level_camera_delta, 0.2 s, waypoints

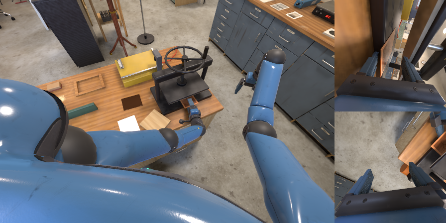R 428 597 469, 0 100 0, -94 0 35, 94. L 152 801 538, -15 22 96, -4 -98 22, 61. Camera 822, 0 86 51, 100 0 0

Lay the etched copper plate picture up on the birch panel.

R500500500 L500500499499500500460
